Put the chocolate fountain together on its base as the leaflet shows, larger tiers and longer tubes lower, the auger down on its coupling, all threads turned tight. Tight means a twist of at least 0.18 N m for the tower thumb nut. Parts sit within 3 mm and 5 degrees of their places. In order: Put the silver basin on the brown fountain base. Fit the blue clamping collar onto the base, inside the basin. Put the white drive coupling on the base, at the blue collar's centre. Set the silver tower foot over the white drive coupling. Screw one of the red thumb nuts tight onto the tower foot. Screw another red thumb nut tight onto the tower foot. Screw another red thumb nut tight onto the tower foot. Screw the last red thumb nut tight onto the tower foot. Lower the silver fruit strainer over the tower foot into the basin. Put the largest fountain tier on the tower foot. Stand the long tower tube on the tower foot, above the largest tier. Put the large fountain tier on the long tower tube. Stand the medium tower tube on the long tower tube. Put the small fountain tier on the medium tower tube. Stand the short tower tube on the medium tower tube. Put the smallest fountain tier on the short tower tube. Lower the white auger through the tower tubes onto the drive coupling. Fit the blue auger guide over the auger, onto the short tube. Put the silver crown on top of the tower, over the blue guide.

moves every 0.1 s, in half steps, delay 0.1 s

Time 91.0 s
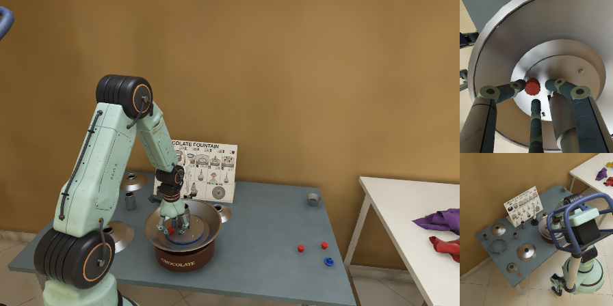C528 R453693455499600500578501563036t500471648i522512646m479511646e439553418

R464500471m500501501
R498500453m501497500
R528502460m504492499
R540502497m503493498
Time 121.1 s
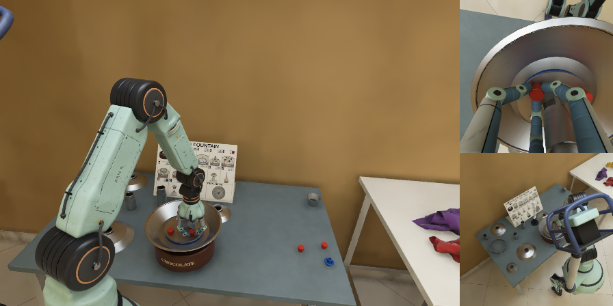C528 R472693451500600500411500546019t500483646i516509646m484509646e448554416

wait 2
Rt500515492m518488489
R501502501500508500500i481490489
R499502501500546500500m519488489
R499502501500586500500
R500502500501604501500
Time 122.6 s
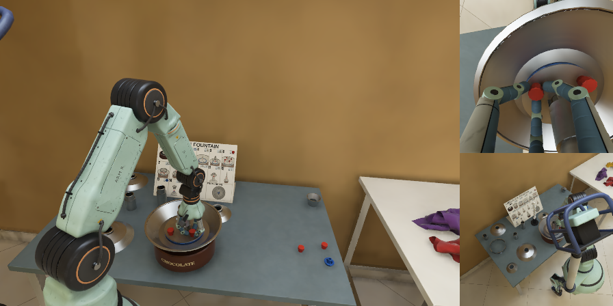C528 R472693452500600500422499562027t500479646i519510646m481511646e448555416

R500500500500484500500
R500500500501542501500i501501500
R500500500500586500500t500506498i493496497m507496497
R500500500500606500500t500512495i485492492m514491492
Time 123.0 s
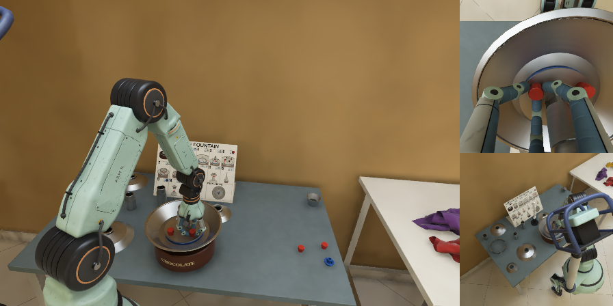C528 R472693452500600500424499565024t500479646i518510646m484510647e448554416

R500500500500600500500t500516493i480488489m519488488
R500498500500560500500i481490489
R500494500500524500500
Rt500512494i485492491m515490491
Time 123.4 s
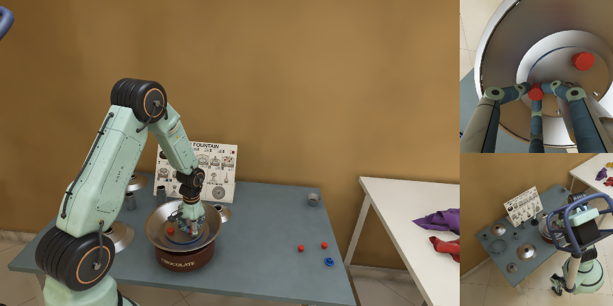C528 R472693452500600500472500596020t500481646i515509646m486509646e448555416

Rt500514493i483491490m517489489
Ri482490490
hold
Rt500511495i486492493m513491492
R499494499t500504499i495497498m505497498
R500494497500490500500t500499500i501501500m499501500
R500494497500452500500t500497500i503502500m497502500
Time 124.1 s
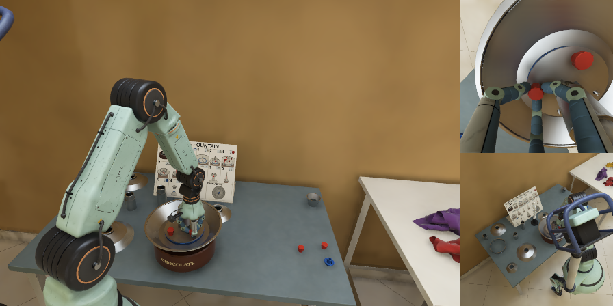C528 R472693452500600500471500596021t500480647i516509646m485509646e448554416

R496496499500420500500t500496499i503501499m497502499
R482498496500440500500
R472500492t500499500
R497502480
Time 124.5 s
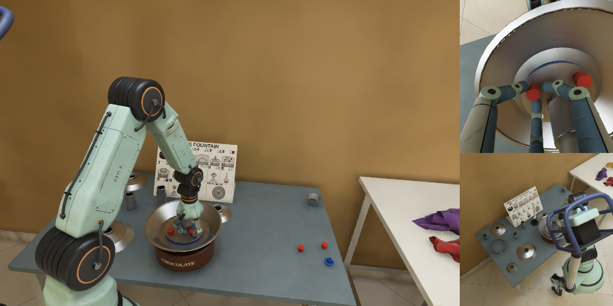C528 R470692451500600500435500576029t500476646i519511646m481512646e447553415

R529502476
R544500498m501496499
R536502526m503491499
R502502541m504491498
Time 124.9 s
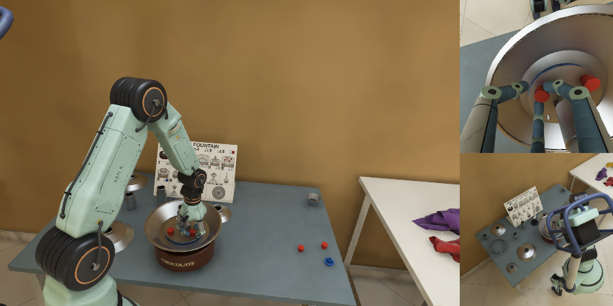C528 R474692450500600500435499576032t500477646i522511646m480514646e448553414

R471500539m501497500
R460502506i490503499m500499500
R467502468i496501499m498502500
R495504456t500507498i499500500
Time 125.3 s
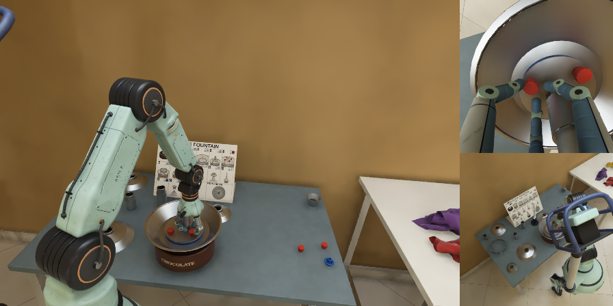C528 R470692453500600500435500576032t500471648i519511646m482510646e447554416

R528500466t500506498i501500500
R544500498t500501500m500497500
R537502528m502490499
R502502541m502493499
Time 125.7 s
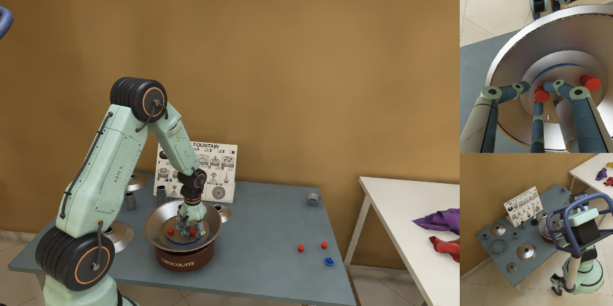C528 R475692450500600500435499576033t500478646i522511646m479515646e448553414

R469500537m501498500
R459502505i491500499
R467502468i496500499m500501500
R494502455t500507498i499500500
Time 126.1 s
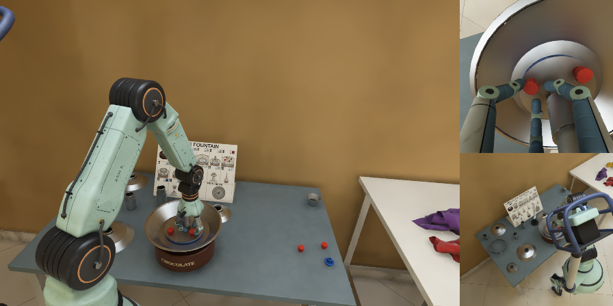C528 R470692453500600500435500576034t500471648i520511646m480511646e447554417

R528500468t500505498
R542502499t500501499
R537502528t500499500m503493498
R502500541m502495499
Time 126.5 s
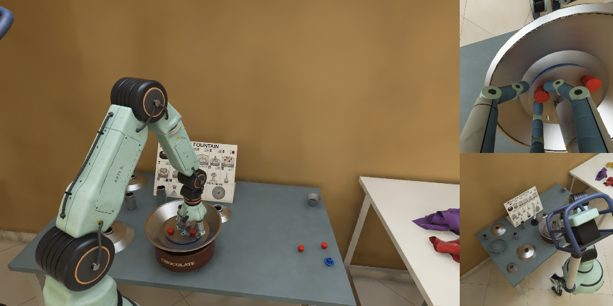C528 R474693450500600500435499576033t500477646i522511646m479514647e449554415

R469500537i495501499
R460500503i492500498m500499500
R467500468i497500500m499500501
R495502456t500507498
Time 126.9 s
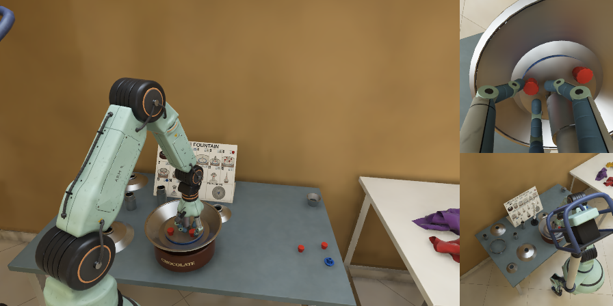C528 R470692453500600500435500576035t500471647i521511646m480512646e447554417

R528500466t500506499i500501500
R542502499t500501500m501497499
R537502528m503493498
R502500541m503495498
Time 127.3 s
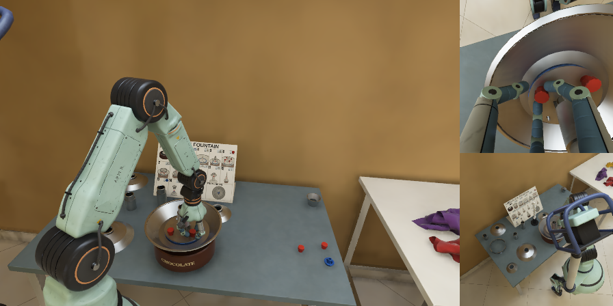C528 R475693450500600500435499576033t500477646i522512646m478514647e449554415

R469500537t500499500m501498499
R458500506i492500499m500499500
R467500468i497500500m499500501
R494502455
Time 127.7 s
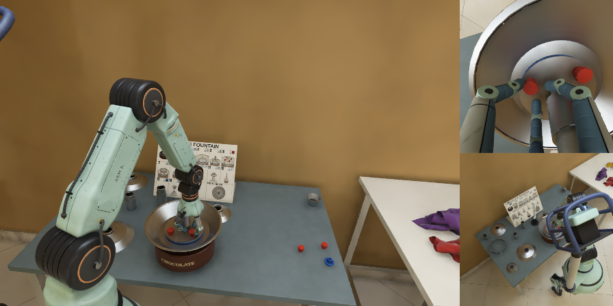C528 R470692453500600500435500576036t500470648i521511646m480512646e447555417

R529500467t500505499i500501500
R542502499t500501500
R537502528m503493498
R502500541m502496498
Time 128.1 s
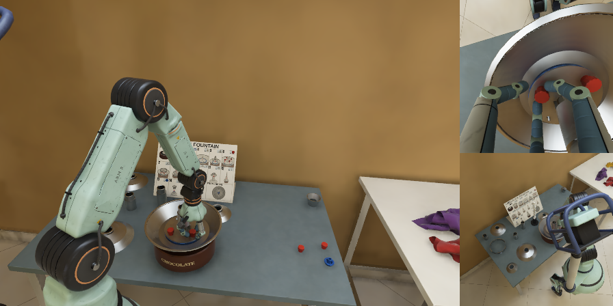C528 R475693450500600500435499576034t500476646i522512647m478514647e449554415

R469500537m501499499
R459500505i492500498
R467500468i497500500
R495502456i499500500
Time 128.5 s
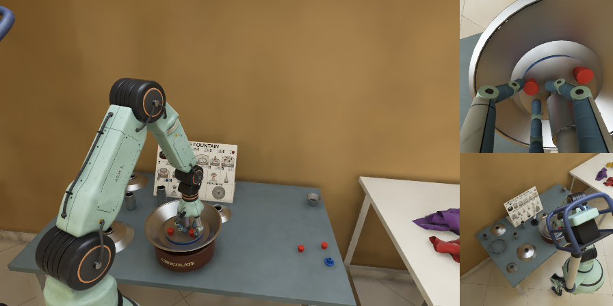C528 R470692453500600500435500576036t500470648i521512646m479512646e447555417

R528500466t500505499
R542500499t500501500m500497500
R536502526m503494499
R502500541t500499500m502495499
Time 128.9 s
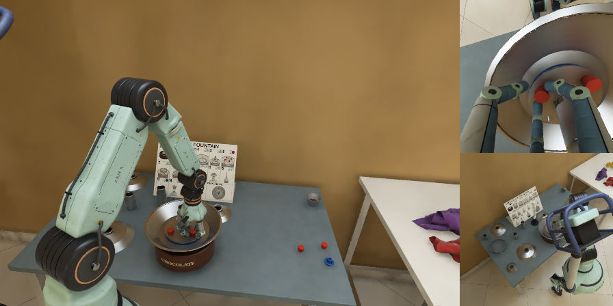C528 R475693450500600500435499576035t500476647i523512647m478514647e449554415

R469500537m501499500
R459502505i492500499
R467502471i497500500
R493502473t500506499i499500500
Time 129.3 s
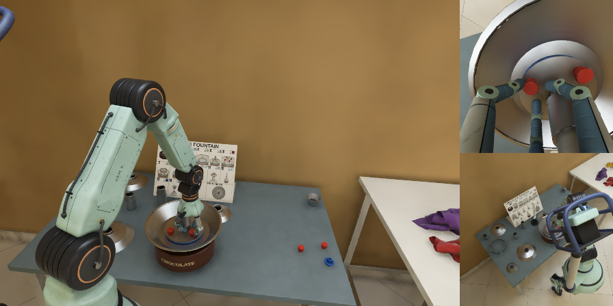C528 R470693453500600500435500576036t500470648i521512647m479512647e447555417

R520500494t500505499i500501500
R524500504t500501500
Ri501500500m499500500
hold
